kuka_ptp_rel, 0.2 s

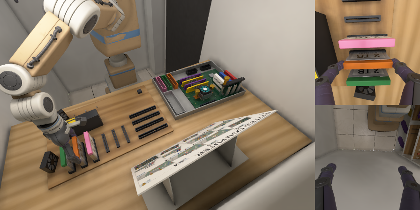R joints 153 4 -145 69 -85 71 35, 405 -243 380, 0 0 -100, 0 100 0, 126, tips 0 -74 146, 0 74 147. L joints -37 123 -2 80 -47 32 15, 327 618 84, 1 -1 -100, -1 100 -1, 93, tips 0 56 147, 0 -54 147. Torso joints 480. Base. Camera 147 974 602, -26 -59 -76, -90 44 -3

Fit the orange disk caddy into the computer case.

L: PTP_REL {A1 0.43, A2 0.15, A3 -0.21, A4 -0.02, A5 -0.25, A6 0.25, A7 -0.15}
L: GRIP(77.8)
L: SET_thumb({thumb_x 0.0, thumb_y -6.2, thumb_z -2.9})
L: SET_index({index_x 0.0, index_y 7.6, index_z -6.9})
